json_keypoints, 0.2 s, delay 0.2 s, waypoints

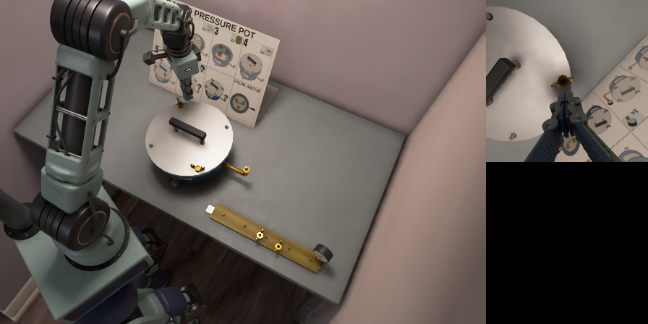R 444 258 164, -1 0 -100, 18 98 0, 0. Camera 124 -408 1072, 30 37 -88, 78 -62 0
{"arm": {"points": [444.6, 257.5, 284.0, 442.0, 248.2, 164.0, 445.5, 267.9, 164.1]}}

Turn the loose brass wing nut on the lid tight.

{"arm": {"points": [431.8, 241.8, 284.0, 429.6, 232.3, 164.0, 433.2, 252.5, 164.1]}}
